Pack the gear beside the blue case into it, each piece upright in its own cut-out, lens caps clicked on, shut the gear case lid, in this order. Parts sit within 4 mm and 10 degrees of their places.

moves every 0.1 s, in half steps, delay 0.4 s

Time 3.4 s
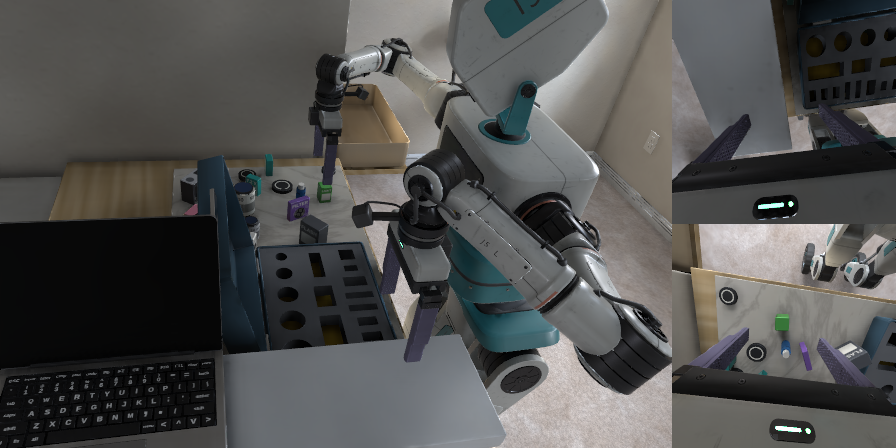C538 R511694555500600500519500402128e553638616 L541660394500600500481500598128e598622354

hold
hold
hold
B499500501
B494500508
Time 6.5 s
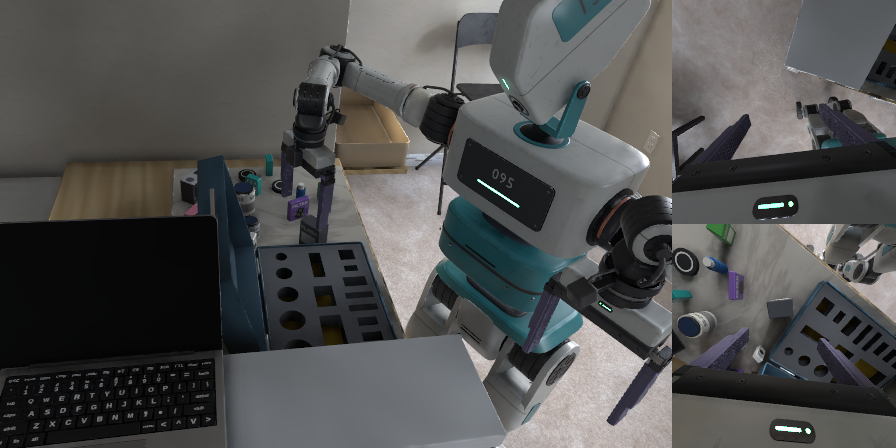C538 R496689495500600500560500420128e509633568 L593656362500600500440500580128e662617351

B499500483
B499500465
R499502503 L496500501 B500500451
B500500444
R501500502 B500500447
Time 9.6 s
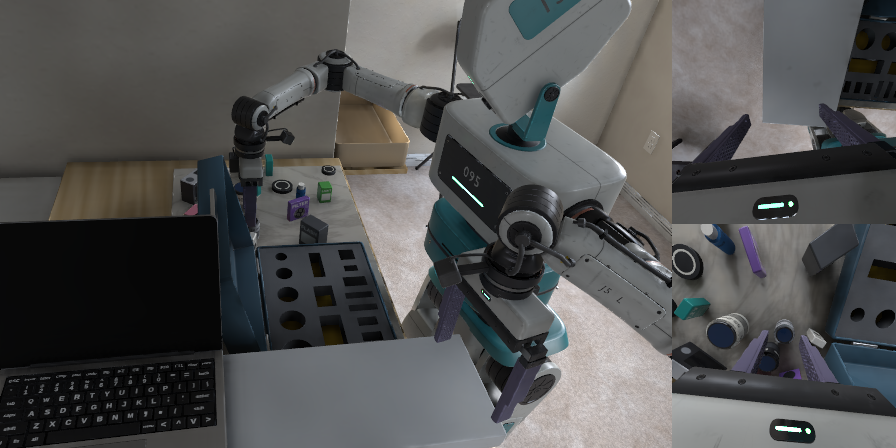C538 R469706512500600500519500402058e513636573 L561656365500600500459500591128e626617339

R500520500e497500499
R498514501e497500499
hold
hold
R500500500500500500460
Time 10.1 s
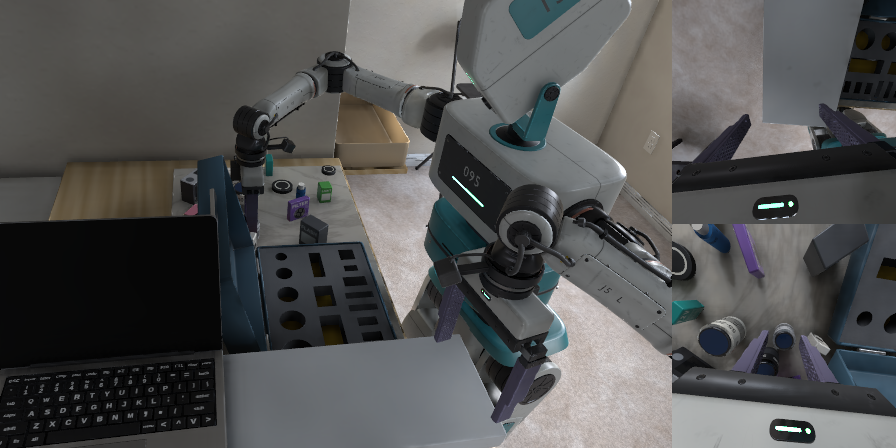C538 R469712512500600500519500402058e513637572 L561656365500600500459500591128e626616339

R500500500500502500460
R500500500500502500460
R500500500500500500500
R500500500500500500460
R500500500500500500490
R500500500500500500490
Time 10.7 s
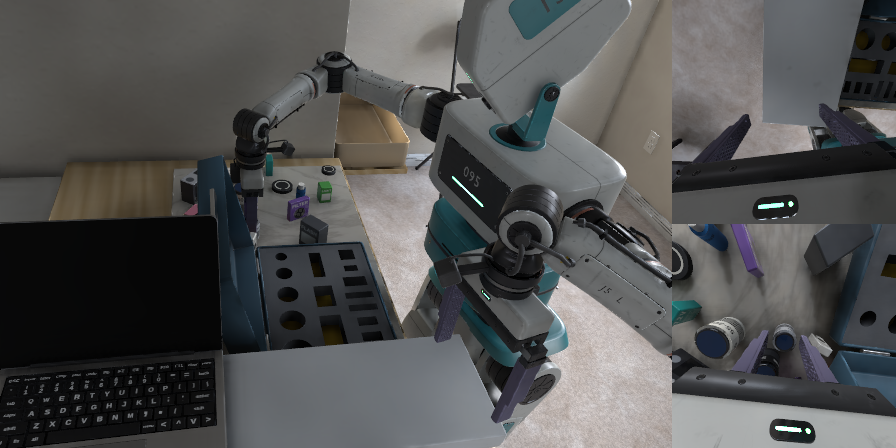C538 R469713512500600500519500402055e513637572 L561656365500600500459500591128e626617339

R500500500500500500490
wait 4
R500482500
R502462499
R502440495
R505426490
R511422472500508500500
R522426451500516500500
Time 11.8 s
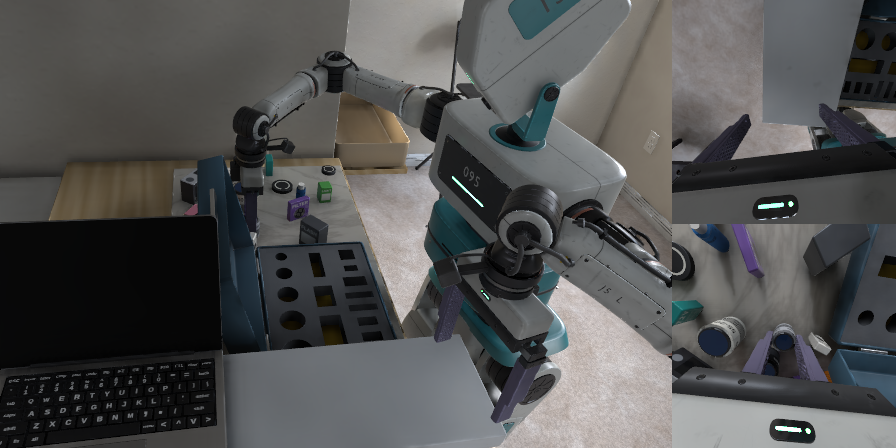C538 R469709512500600500519500402041e513636573 L561656365500600500459500591128e626617339

R531444433500520500500
R538464418499520498500e469478450
R539482411499522498500e468478443
R541494410500522500500
R541502410500522500500
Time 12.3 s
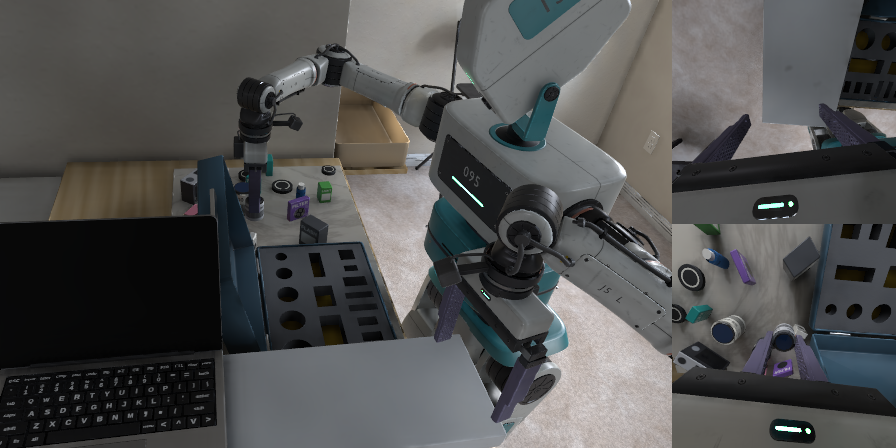C538 R473691504499600500511500401041e511632570 L561655365500600500459500591128e626617339

R541508410498522501500
R541512410497522499500
R540514413497522499500
R537518420500520500500
R530524431500518500500e489498436
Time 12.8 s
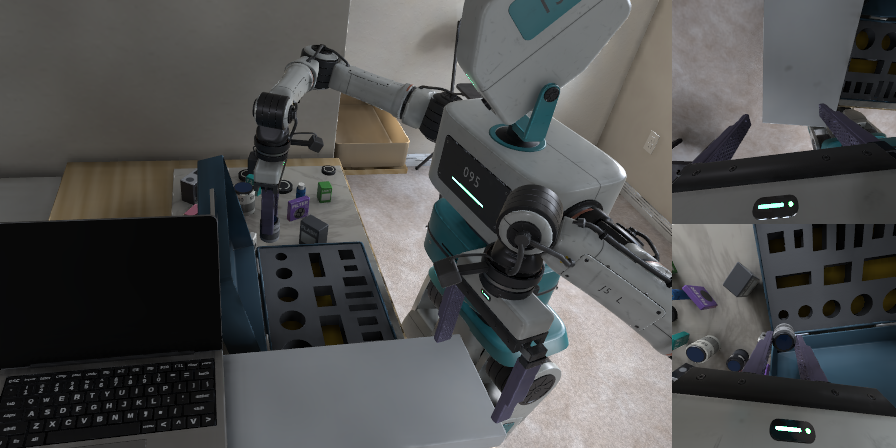C538 R485689477500600501488501401041e501627550 L561655365500600500459500591128e626617339

R523528447498514501500
R517528464498510501500
R510528481
R505522492
R501512497
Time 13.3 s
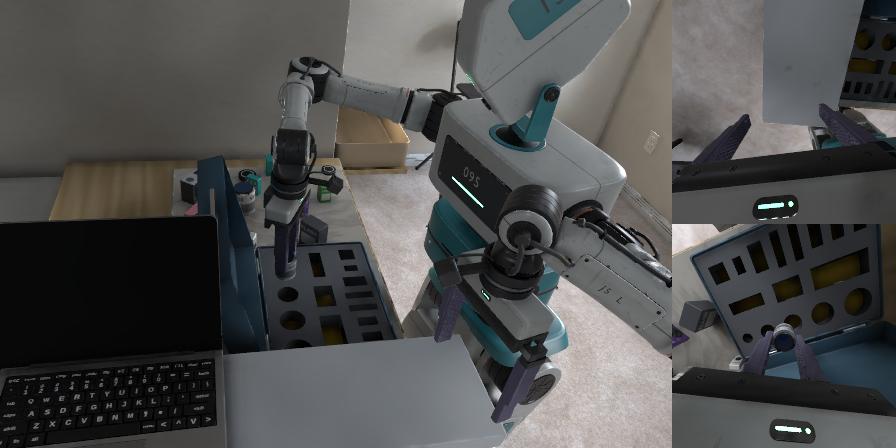C538 R494694457500600501471501404041e497627533 L561656365500600500459500591128e626617339

hold
R500498500500502500500
hold
hold
R500500500
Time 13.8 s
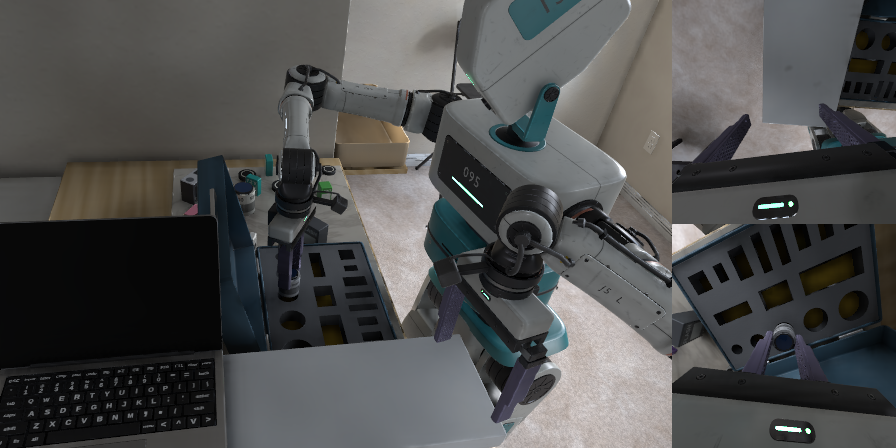C538 R496700453500600500468500405041e496630529 L561656365500600500459500591128e626617339

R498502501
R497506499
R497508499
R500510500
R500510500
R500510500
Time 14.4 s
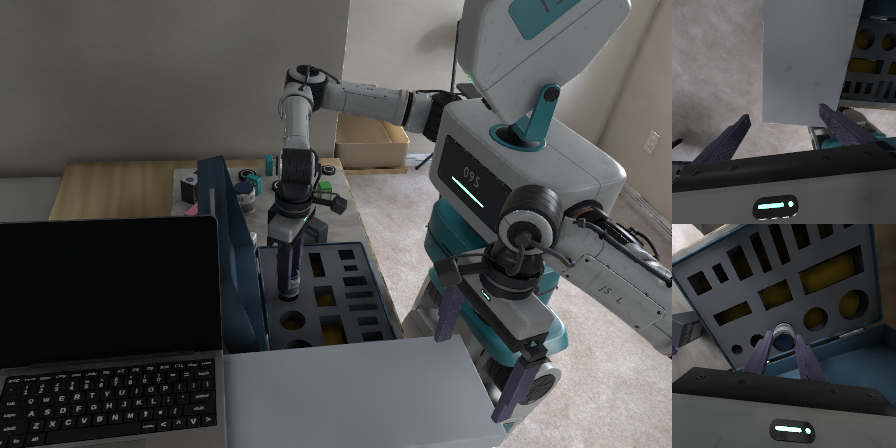C538 R496700453500600500467500406041e496630528 L561656365500600500459500591128e626617339

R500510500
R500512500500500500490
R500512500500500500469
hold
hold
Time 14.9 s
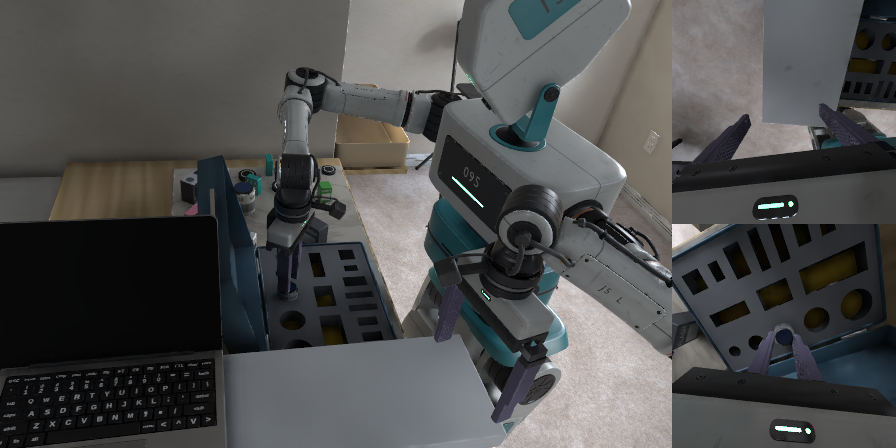C538 R495703453500600500467500406031e496631528 L561656365500600500459500591128e626617339

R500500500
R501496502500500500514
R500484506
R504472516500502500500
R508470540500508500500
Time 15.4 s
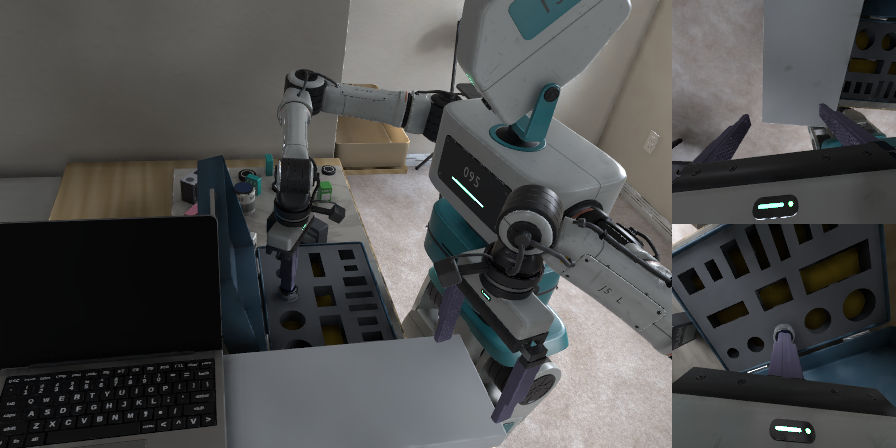C538 R495705453500600500467500406000e496632528 L561656365500600500459500591128e626617339

R513474563500512500540
R518480583500514500540
R519488593500516500500
R520494595502516499500
R520496595501516497500
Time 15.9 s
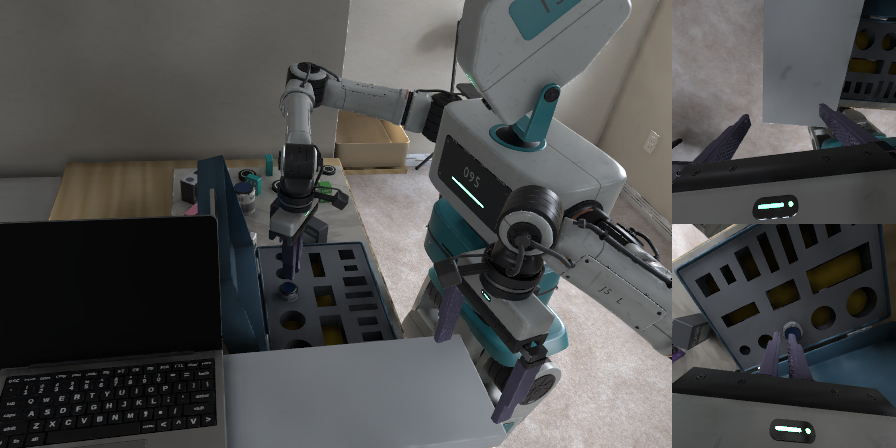C538 R497698462500600500462500407035e497629537 L561656365500600500459500591128e626617339

R519496593501516497500
R519496591502516499500
R518500583502514499500
R516506573502512499500
R513514557502510499500
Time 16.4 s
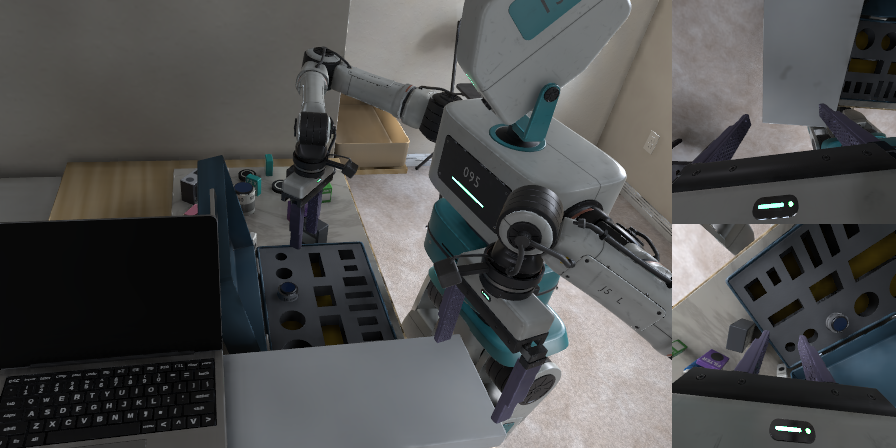C538 R503696488500600499449499414054e506631563 L561656365500600500459500591128e626617339

R508518544502508499500
R505518526
R502516512
R500510504
hold
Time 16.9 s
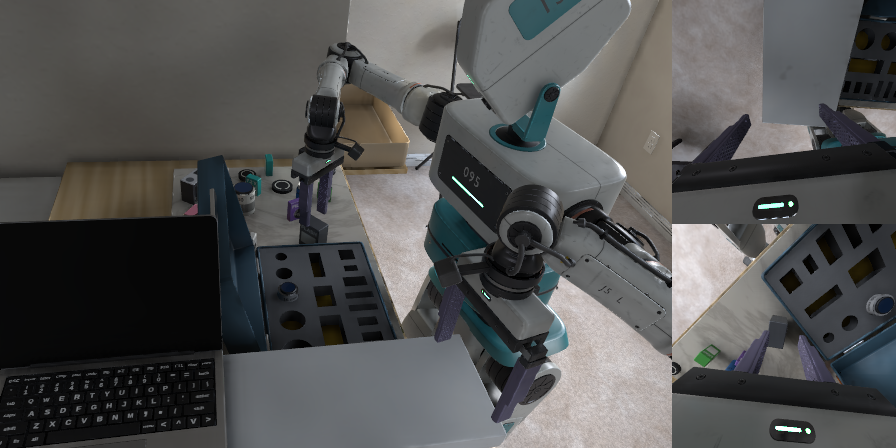C538 R507698506500600500440500420054e520634580 L561656365500600500459500591128e626617339

hold
R500502500500502500500
R502512499500504500500
R502524499500506500500
R500534500
R500536500500502500500
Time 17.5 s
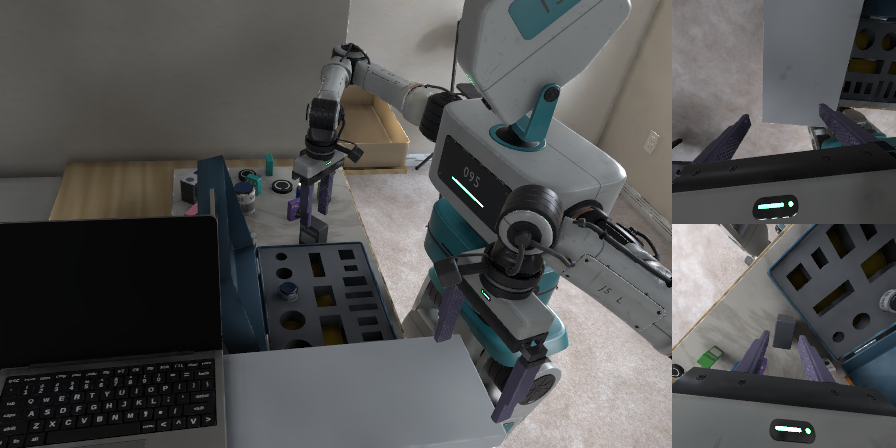C538 R507701508500600500439500420054e521635581 L561656365500600500459500591128e626617339

R500528500e502502499
R500518500e501496502
hold
R500502500
hold
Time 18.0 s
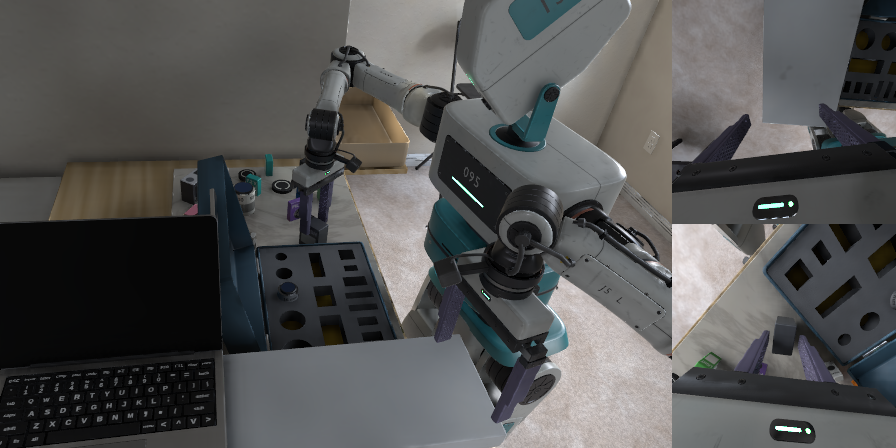C538 R507708508500600500436500423054e521636581 L561656365500600500459500591128e626617339

R500500500500500500460
R500500500500500500460
R500500500500500500460
R500500500500500500460
R500500500500500500490
R500500500500500500490
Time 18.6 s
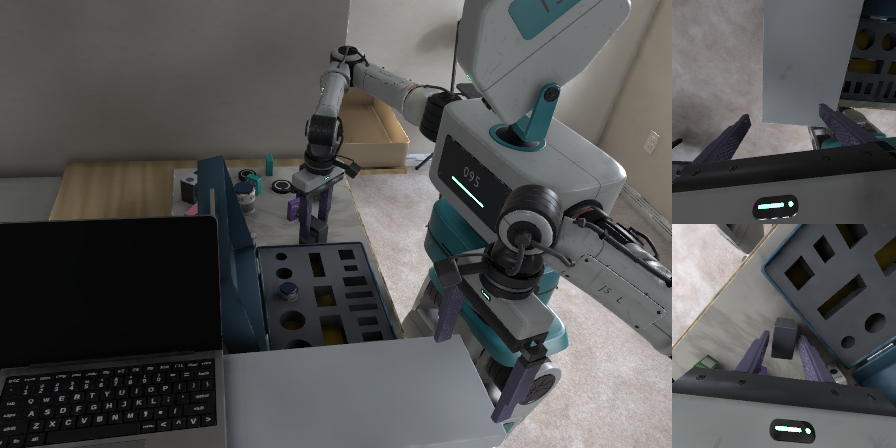C538 R507710507500600500436500423054e521636581 L561656365500600500459500591128e626617339

R500500500500500500490
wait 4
R500482500
R500460500
R500438500
R500428496500502500500
R504436475500510500500
R507454450500518500500
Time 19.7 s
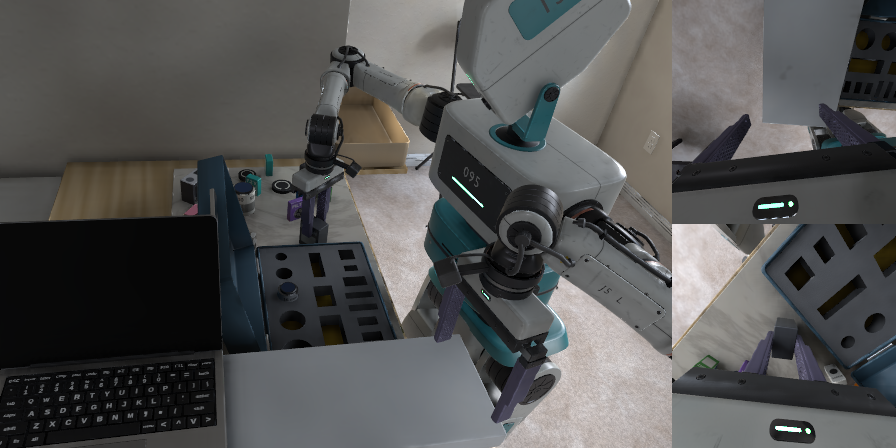C538 R507707508500600500436500423038e521635581 L561656365500600500459500591128e626617339

R509472426500526500500
R512486412499532498500e440474420
R514494405497534499500e445472409
R514498405498536501500e452476405
R514500405498536501500
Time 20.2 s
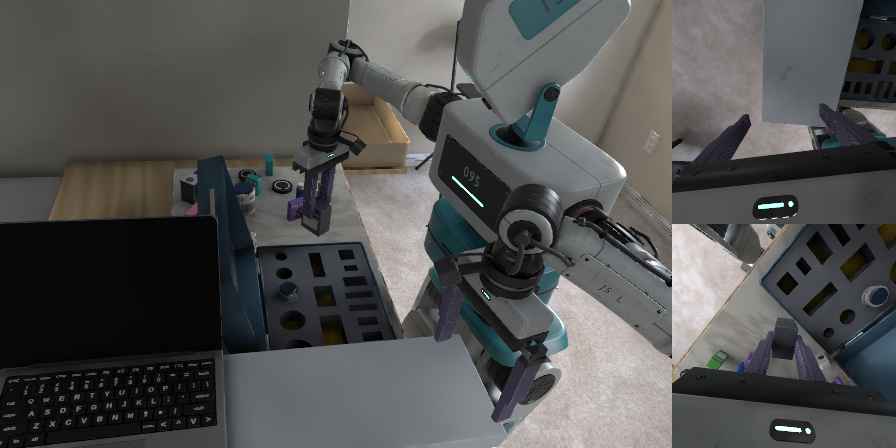C538 R508692500500600500429500430038e513630572 L561655365500600500459500591128e626617339

R515500407498534501500
R513502410498532501500
R510506417498532501500
R509514433498526501500
R507518450498520501500
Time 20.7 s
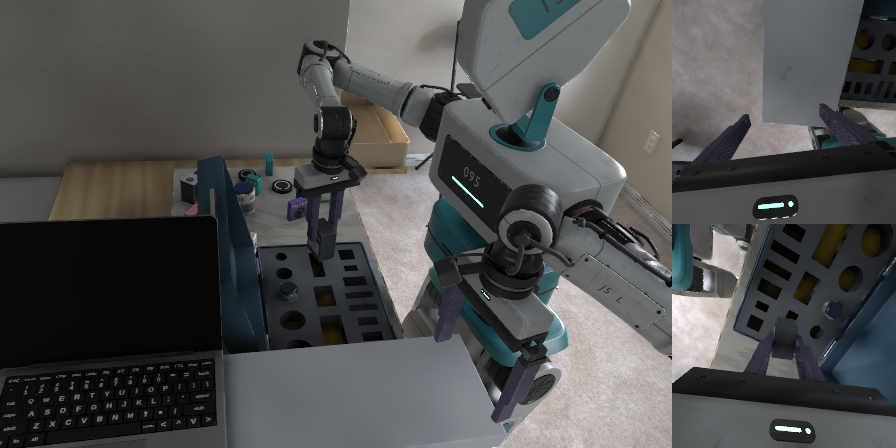C538 R512691474500600500410500457038e500624545 L561656365500600500459500591128e626617339

R504518471498512501500
R501518485
R502512493
hold
hold
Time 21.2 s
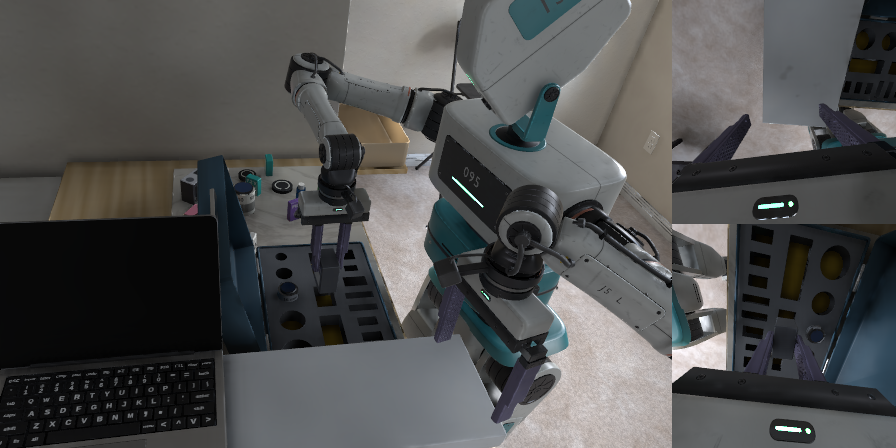C538 R515694455500600500402500480038e497624528 L561656365500600500459500591128e626617339

hold
hold
R499502503501502497500
R500504504
R501508504e501496502
R501510502
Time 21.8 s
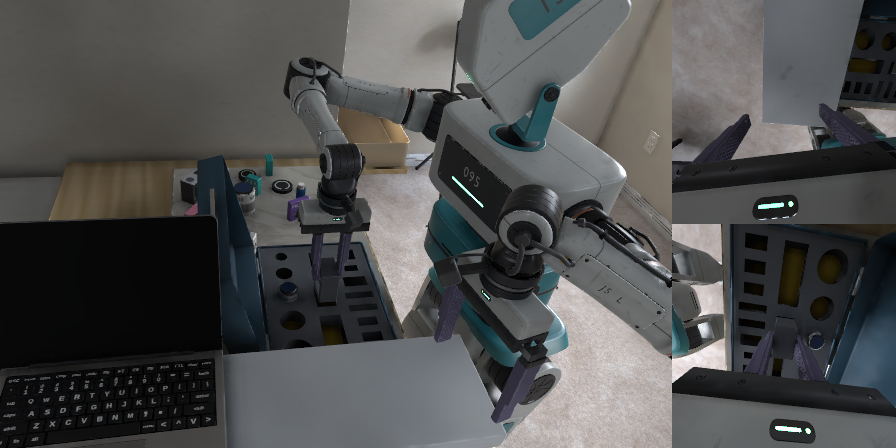C538 R515696454500600499402500480038e496625527 L561656365500600500459500591128e626617339

R500510500
R500512500
R500510500
R502510499
R500510500
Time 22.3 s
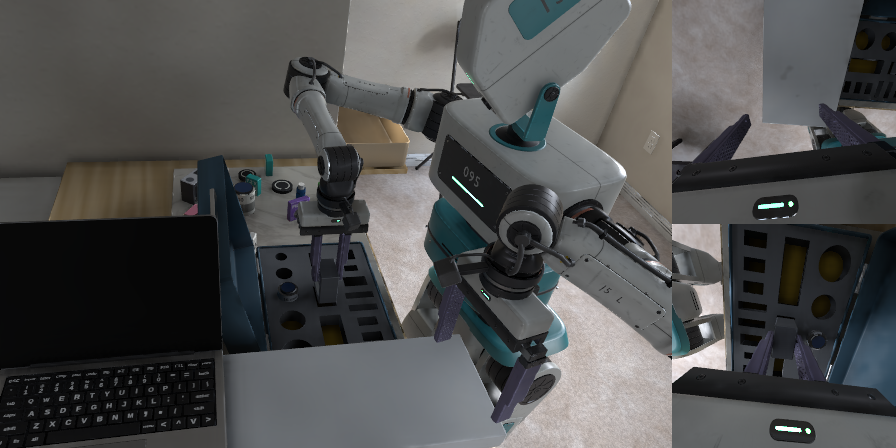C538 R515698455501600500402501481038e497625528 L561655365500600500459500591128e626617339

R500510500
R500510500
R500512500
R500512500
R500510500
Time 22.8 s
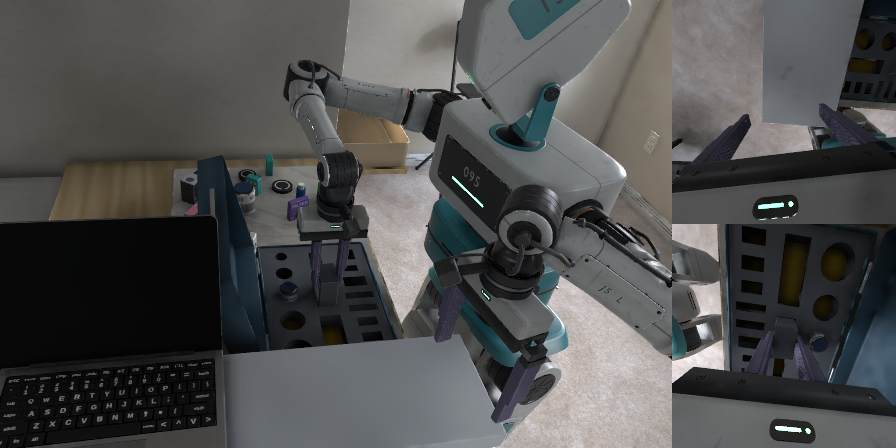C538 R515701455501600500402501481038e496627527 L561656365500600500459500591128e626617339

R500510500
R500510500
R500510500
R500508500
hold
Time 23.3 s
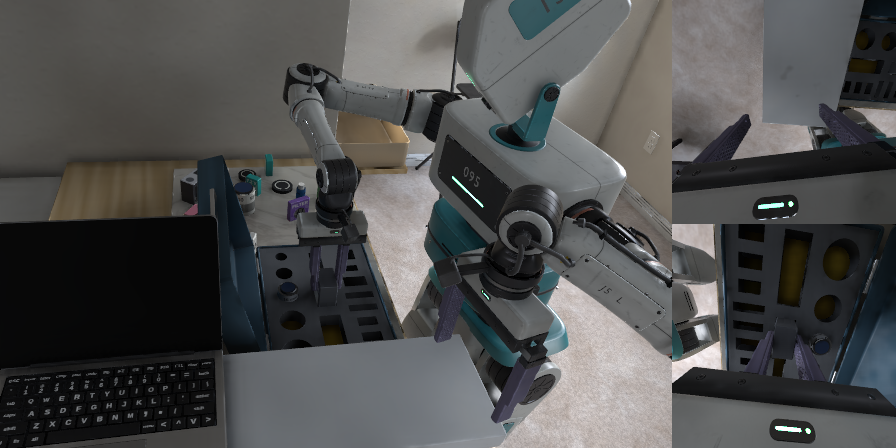C538 R515704455501600500402501481038e496629527 L561656365500600500459500591128e626617339

hold
R500500500500500500510
hold
hold
hold
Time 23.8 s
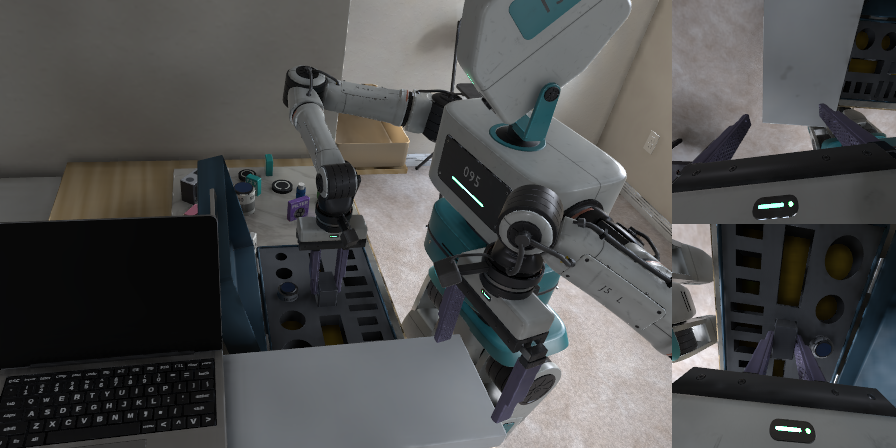C538 R515706455501600500402501481038e496630527 L561656365500600500459500591128e626617339

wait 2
R500484500
R501464502
R499450509
R496446523500500500492
R491458550
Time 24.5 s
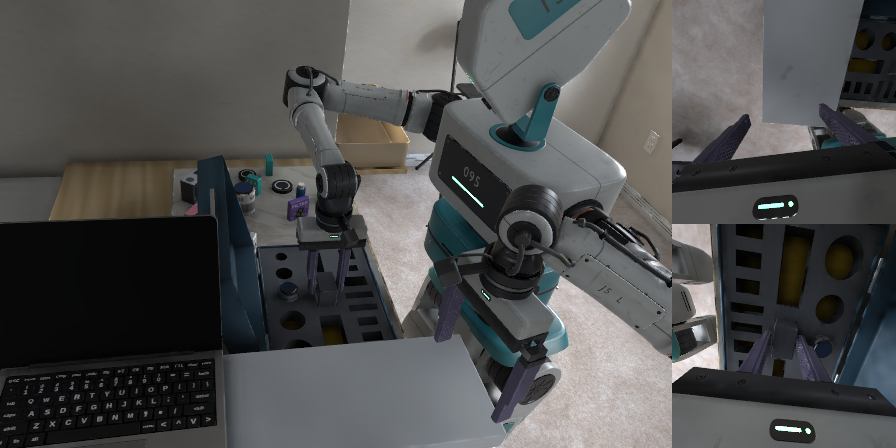C538 R515706455501600500402501481048e496630527 L561656365500600500459500591128e626617339

R485476580
R482490596
R482498601e531504601
R482504601
R481504599
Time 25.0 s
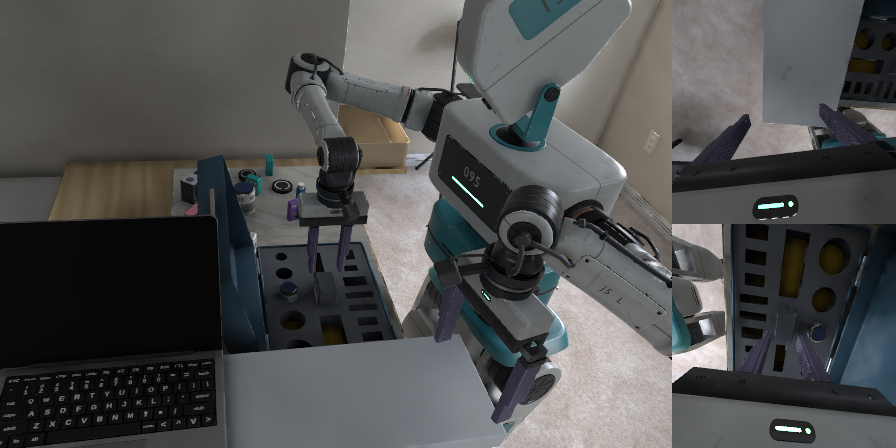C538 R513694463500600500402500481048e498625540 L561656365500600500459500591128e626617339

R482504601
R482504601503498501500
R482504601
R480504601
R480504601
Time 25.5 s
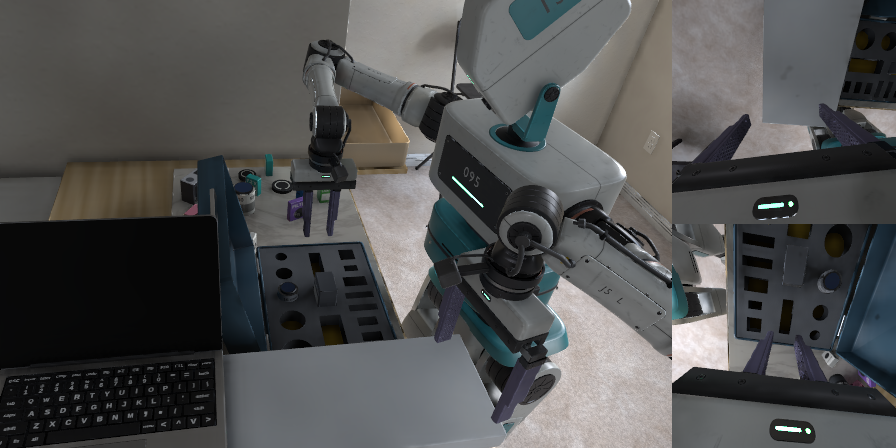C538 R509694488500600499402500481040e507627563 L561656365500600500459500591128e626617339

R482504601
R481504599
R481506599
R483508592
R485512580e558520519
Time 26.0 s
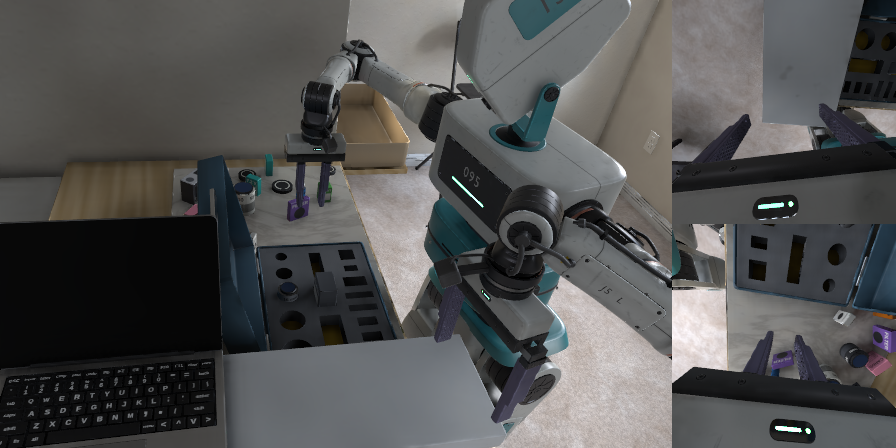C538 R503695519500600499402500480040e533635590 L561656365500600500459500591128e626617339

R488518564
R490522548
R494524530
R497522514
R498512505
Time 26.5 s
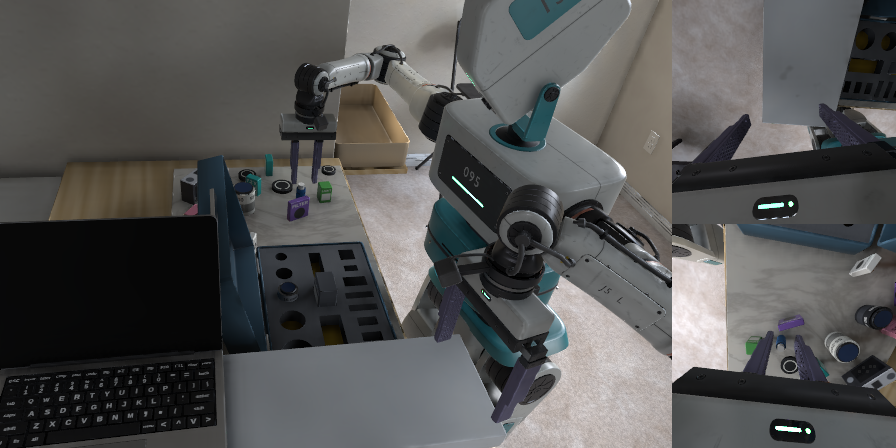C538 R499697543500600499402500480040e551640598 L562656365500600500459500591128e626617339

hold
hold
R502514499
R502530499
R502540499
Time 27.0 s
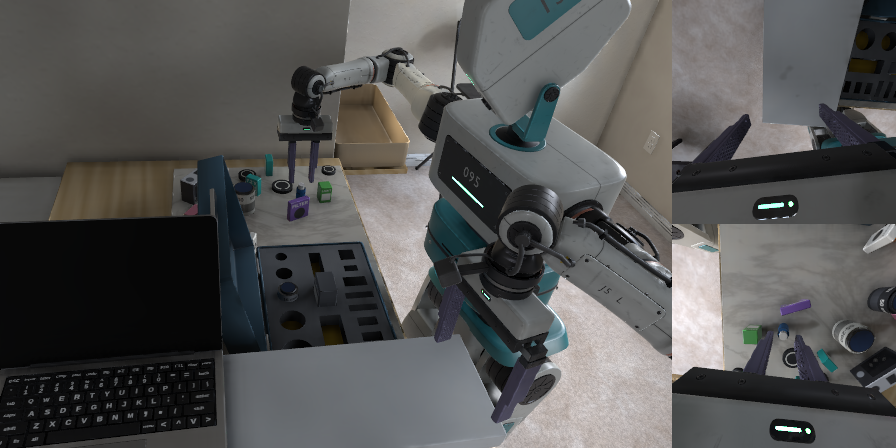C538 R497702549500600500402500480040e553641599 L561656365500600500459500591128e626617339

R500542500
R500532500
R500520500
R500510500
hold
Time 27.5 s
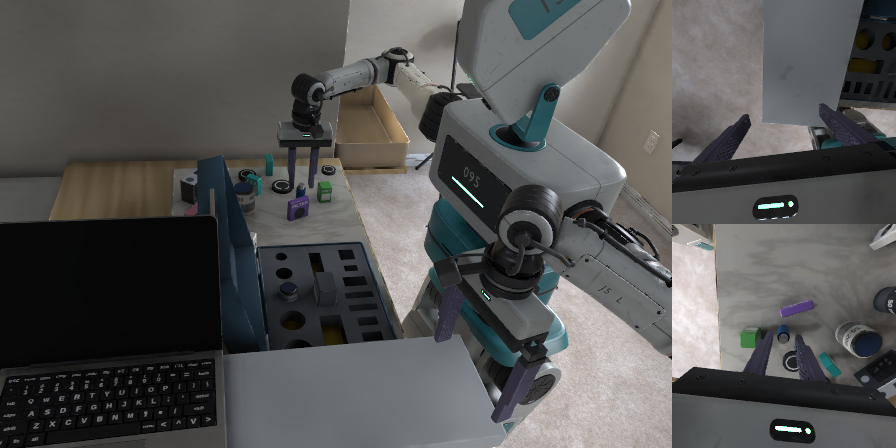C538 R498708549500600500402500480040e554640599 L561656365500600500459500591128e626617339

hold
R500500500498500501461
hold
hold
hold
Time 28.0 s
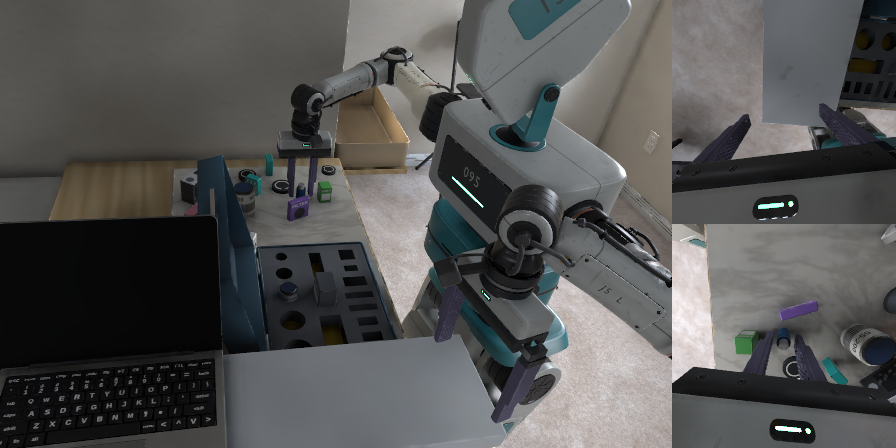C538 R498713549500600500402500480040e554640599 L561656365500600500459500591128e626617339

hold
hold
hold
hold
R500482500
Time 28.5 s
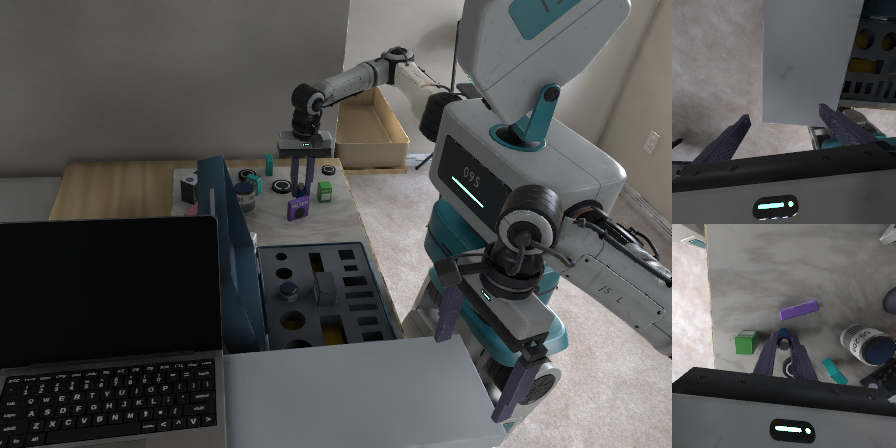C538 R498713549500600499402499480023e554640599 L561656365500600500459500591128e626617339

R499460498
R500440494
R500424487
R496422465
R493428441
R490448421
R488468409502502499500
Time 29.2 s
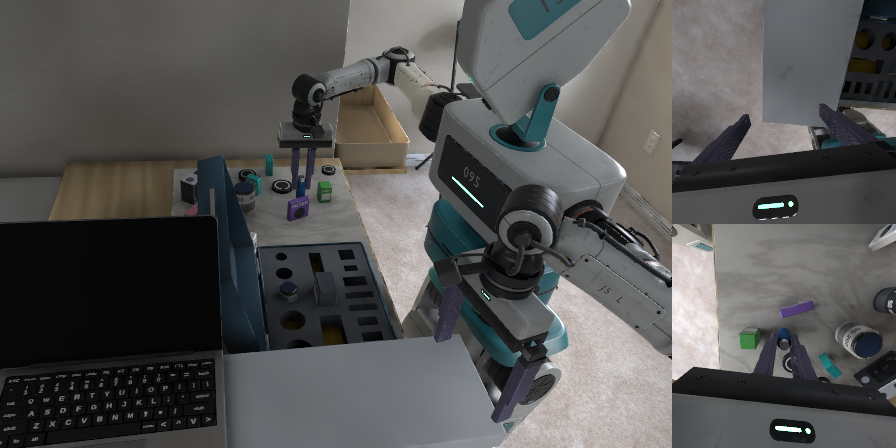C538 R498703548499600499402499480023e553640599 L561656365500600500459500591128e626617339

R487484402
R488496398e418474445
R488504398e425468442
R488508400e429472435
R488512400
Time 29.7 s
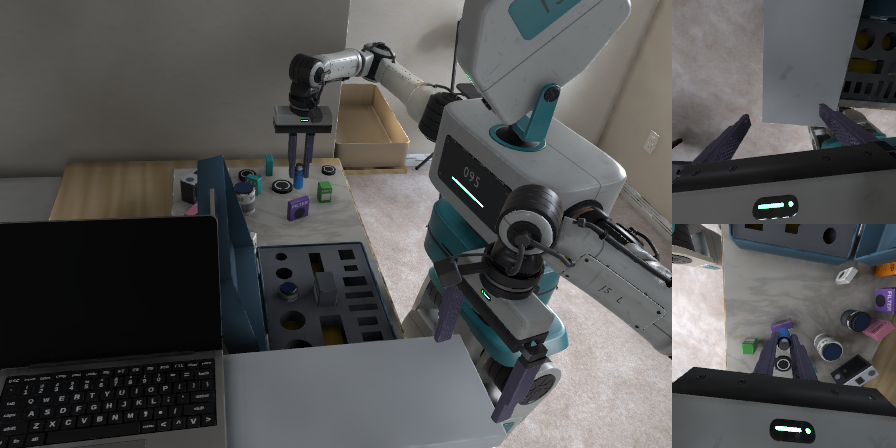C538 R495688529500600501402500481023e531635589 L561656365500600500459500591128e626617339

R487516402
R488520409
R492524420
R492528439
R495530457
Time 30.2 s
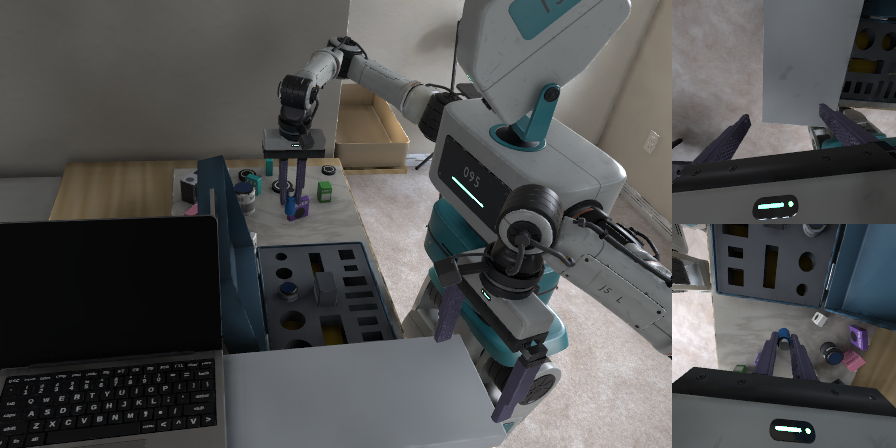C538 R492690504500600501402500481023e515629574 L561655365500600500459500591128e626617339

R498528477
R498522490
R499512496
hold
R500500500
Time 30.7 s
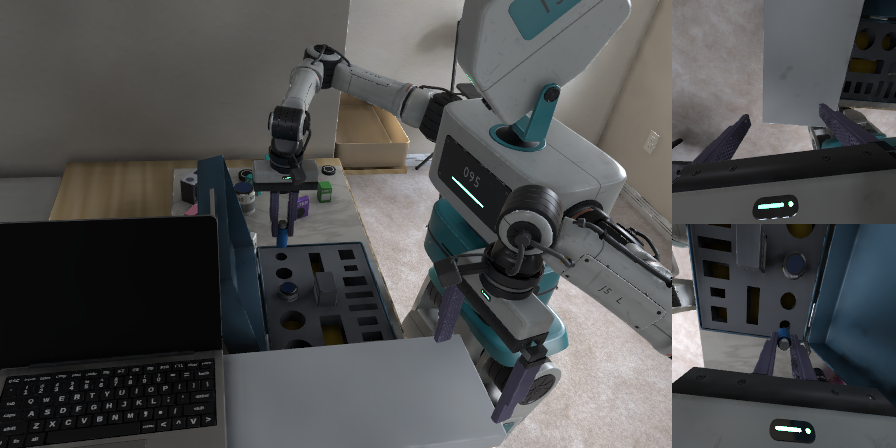C538 R490697483500600501402500481023e503629557 L561656365500600500459500591128e626617339

hold
hold
R501502502499498498500
R503506501
R503508501
R503510501
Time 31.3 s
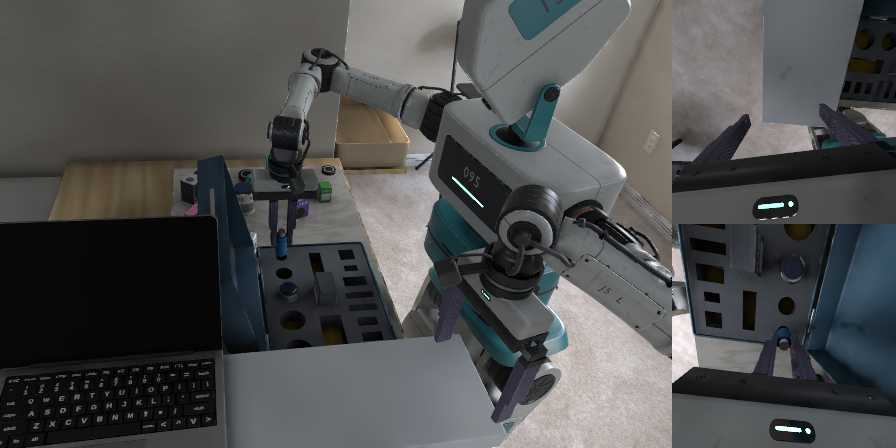C538 R490700482500600500402500481023e503630556 L561656365500600500459500591128e626617339

R500512500
R500512500
R500512500
R500510500
R500510500
